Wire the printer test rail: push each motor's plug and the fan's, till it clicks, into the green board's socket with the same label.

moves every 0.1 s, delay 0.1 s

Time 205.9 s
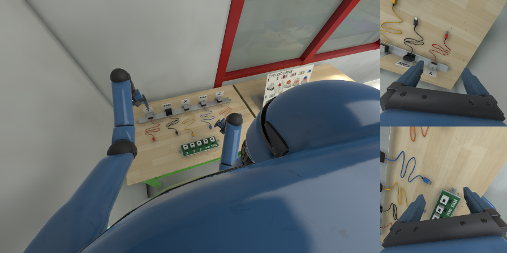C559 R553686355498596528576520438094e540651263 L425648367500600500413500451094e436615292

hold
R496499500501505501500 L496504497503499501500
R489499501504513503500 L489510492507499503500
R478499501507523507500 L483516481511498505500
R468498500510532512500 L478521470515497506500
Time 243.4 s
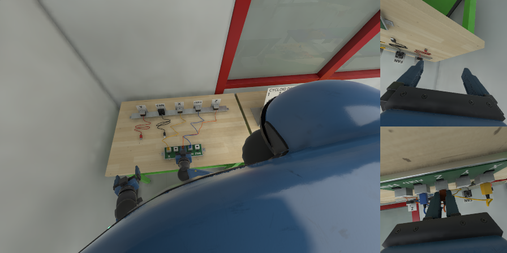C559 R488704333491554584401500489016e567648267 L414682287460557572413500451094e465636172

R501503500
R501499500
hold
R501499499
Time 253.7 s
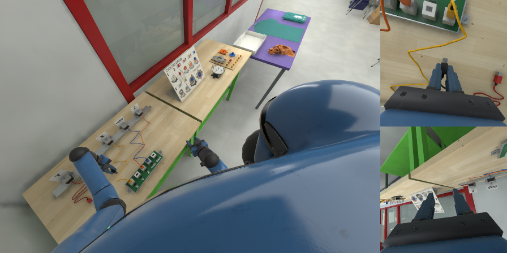C559 R502682336460557572413500452046e573636231 L383700293517598490450500414016e425646242

L527465512512500519500
L534470516512500520500
L540479519512501520500
L543488522512501519500
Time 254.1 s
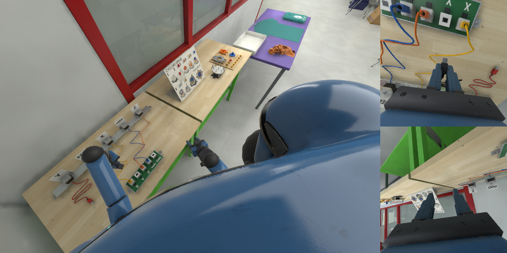C559 R502682336460557572413500452046e573636231 L396686299487599508449501414016e440651230

L544494523511501517500
L545497523511501516500
L545497524511501515500
L545498524510501515500
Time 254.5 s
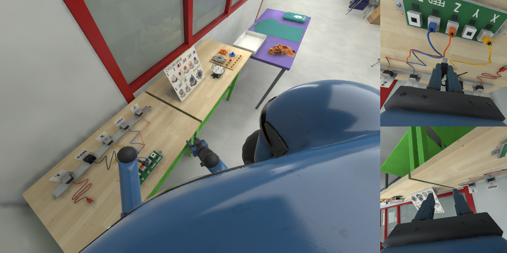C559 R502682336460557572413500452046e573636231 L415684309462589524448500415016e447652219

L545500523510500515500
L540505519510501515500
L530514513509501514500
L518522507508501512500
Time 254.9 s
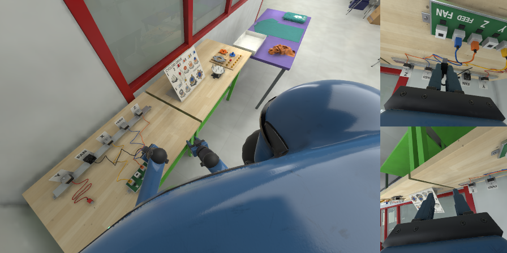C559 R502682336460557572412500452046e573636231 L433685318442573536447500415016e447652220

L508526502508501512500
L503525499507501511500
L502519498505500508500
L501512499503500505500
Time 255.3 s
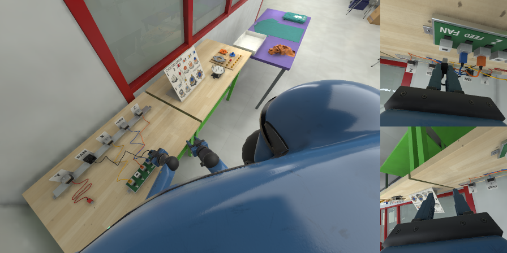C559 R502682336460557572413500452046e573636231 L437696319431557544446500416016e447652220

L501505500
hold
hold
hold
L499503500
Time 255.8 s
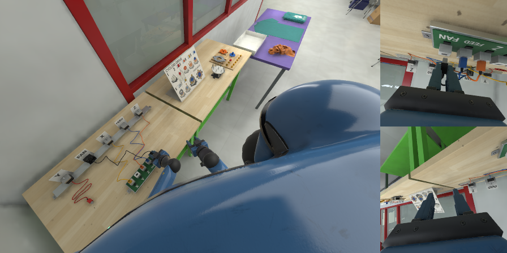C559 R502682336460557572413500452046e573636231 L437698319430555545446500416016e447652220

L500506501499501500500
L500507502
L500507501
L500508500
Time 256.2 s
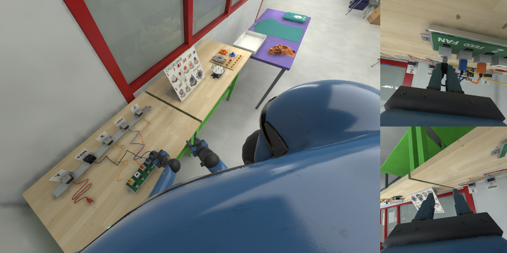C559 R502682336460557572413500452046e573636231 L437700319430555545445499416016e448652221

L500512500
L500516500
L500519500
L499519500
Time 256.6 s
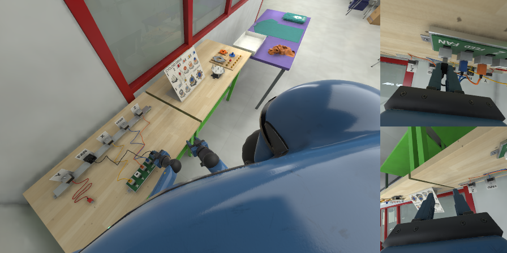C559 R501682337460557572413500452046e572636232 L437701321428551547446500416016e447652223

hold
L497509500
L497506500
L497505500
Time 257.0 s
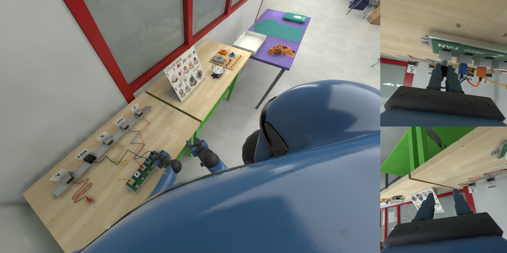C559 R501682336460557572413500452046e572636232 L437702320428552546446499416016e448652223

hold
L498505500
hold
hold
